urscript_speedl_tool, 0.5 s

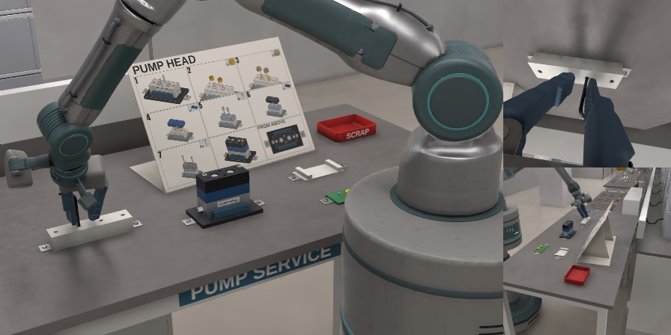R -359 617 1246, -14 87 47, -96 0 -29, 22. Base. Camera 675, -1 39 92, 100 3 0

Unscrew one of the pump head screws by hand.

speedl(in_tool([0.013, 0.009, -0.064, 0.00, 0.00, 0.00]), a=5)
rq_move(184)
set_base([0.000, 0.000, 0.000])
